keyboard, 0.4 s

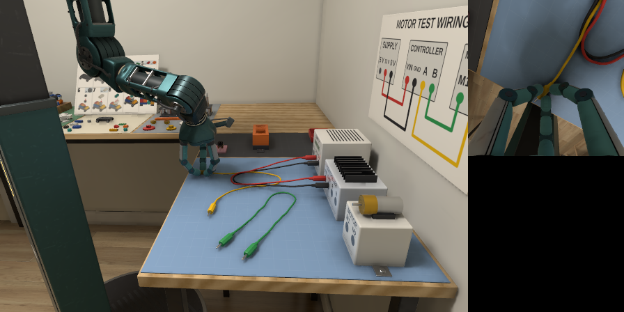R -99 346 732, 1 99 10, -7 10 -99, 12, tips 0 -14 152, 14 8 151, -11 6 151. Base. Camera 364, -1 39 92, 100 3 0

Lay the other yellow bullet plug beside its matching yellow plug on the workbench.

> r5 x12 thumb 0 -2 1 index 3 1 1 middle -3 2 1
